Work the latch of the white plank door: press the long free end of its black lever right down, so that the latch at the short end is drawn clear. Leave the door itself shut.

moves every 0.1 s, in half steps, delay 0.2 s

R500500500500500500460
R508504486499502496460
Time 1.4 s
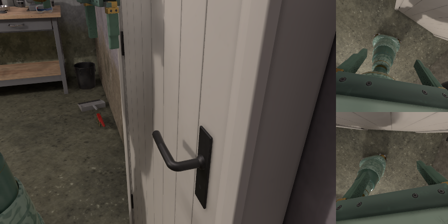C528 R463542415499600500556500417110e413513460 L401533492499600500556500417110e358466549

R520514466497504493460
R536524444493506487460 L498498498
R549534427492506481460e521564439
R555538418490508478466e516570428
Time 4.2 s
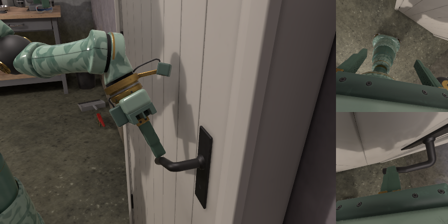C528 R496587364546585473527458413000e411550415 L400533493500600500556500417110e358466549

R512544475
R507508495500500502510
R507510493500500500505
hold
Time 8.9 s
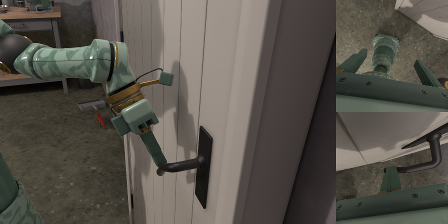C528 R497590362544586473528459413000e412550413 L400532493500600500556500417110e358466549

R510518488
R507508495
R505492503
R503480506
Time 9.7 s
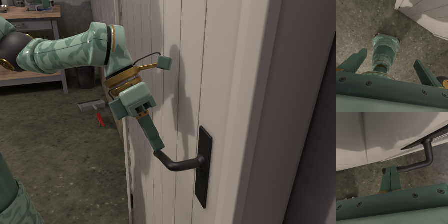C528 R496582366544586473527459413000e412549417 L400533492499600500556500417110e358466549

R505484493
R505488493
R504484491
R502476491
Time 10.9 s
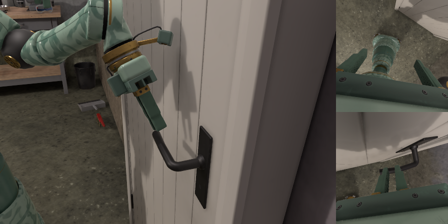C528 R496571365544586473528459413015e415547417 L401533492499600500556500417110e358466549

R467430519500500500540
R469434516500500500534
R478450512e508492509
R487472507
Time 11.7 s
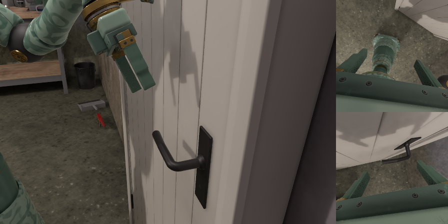C528 R488553370544585473528459413110e416544422 L401533492499600500556500417110e358466549

hold
hold
hold
hold
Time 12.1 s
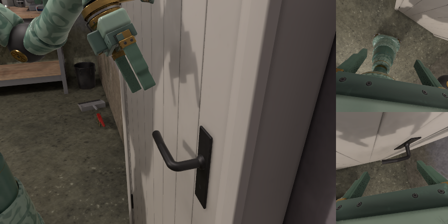C528 R488553370544586473528459413110e416544422 L401533492499600500556500417110e358466549

hold
hold
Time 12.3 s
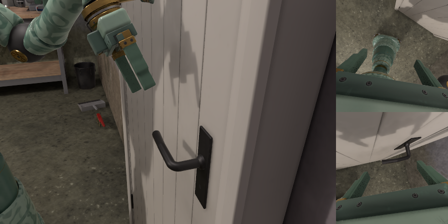C528 R488553370544586473528459413110e416544422 L401533492499600500556500417110e358466549

hold
hold
hold
hold
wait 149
done
